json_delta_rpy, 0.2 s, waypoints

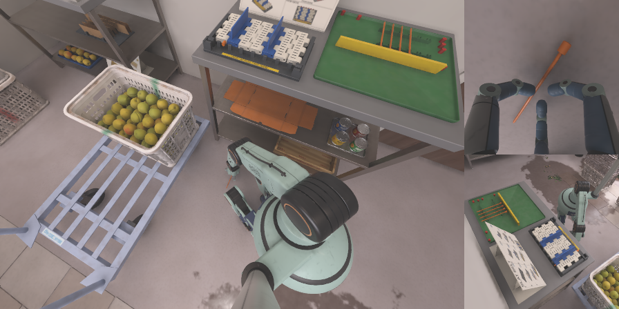R 343 -14 23, 0 0 -100, -83 -56 0, 23, tips 0 -19 132, 17 10 133, -17 10 132. Base. Head -34 68. Camera 71 178 1237, 32 -21 -92, -55 -83 0

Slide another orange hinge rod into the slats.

{"arm": {"position": {"x": 0.0, "y": 0.0, "z": -11.0}, "rotation": {"roll": 0.0, "pitch": 0.0, "yaw": -0.5}, "grip": 0.17, "thumb": {"thumb_x": 0.0, "thumb_y": -0.6, "thumb_z": 0.0}, "index": {"index_x": 0.4, "index_y": 0.1, "index_z": -0.1}, "middle": {"middle_x": -0.2, "middle_y": 0.2, "middle_z": 0.1}}, "base": {"forward": -0.1, "left": -0.2, "turn_left": 0.0}, "head": {"pan": 0.1, "tilt": -0.1}}
